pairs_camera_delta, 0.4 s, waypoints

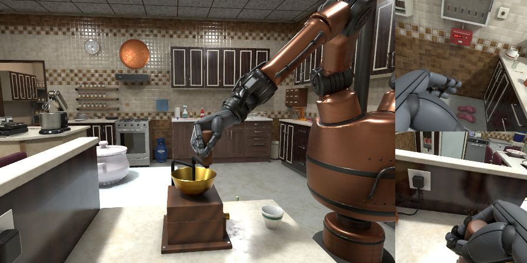R 13 44 482, -16 85 -50, -97 -3 25, 0, tips 14 37 103, 19 42 105, 5 40 103, -9 36 45. L 769 -149 472, -74 59 -32, -52 -20 83, 81, tips 13 10 103, 18 -89 104, 3 -89 105, -11 -90 102. Camera 1264, 0 -99 -13

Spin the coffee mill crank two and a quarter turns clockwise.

R: position x=-77 y=-2 z=+6 rotation rx=+0.5 ry=-0.5 rz=+0.1 thumb thumb_x=-2 thumb_y=+14 thumb_z=-6 index index_x=-3 index_y=-10 index_z=-4 middle middle_x=-1 middle_y=-4 middle_z=-2 ring ring_x=+0 ring_y=+0 ring_z=+2 | L: position x=-1 y=+0 z=-1 rotation rx=+0.1 ry=+0.0 rz=-0.1
